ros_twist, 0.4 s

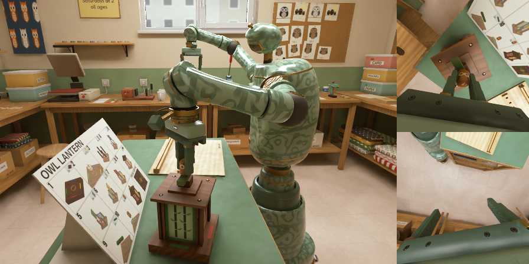R 505 -341 396, 1 2 -100, 82 57 2, 110. L 383 653 213, 0 0 -100, 67 -74 0, 27. Base. Camera 289 1186 481, 11 -94 -31, -99 -11 0

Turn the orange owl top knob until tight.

right_twist: {linear: {x: 0.000, y: 0.000, z: 0.000}, angular: {x: 0.00, y: 0.00, z: 0.00}}
right_gripper: {position: 0.110}
left_twist: {linear: {x: 0.001, y: -0.001, z: 0.000}, angular: {x: 0.02, y: 0.01, z: -2.06}}
left_gripper: {position: 0.000}
cmd_vel: {linear: {x: 0.000, y: 0.000}, angular: {z: 0.000}}
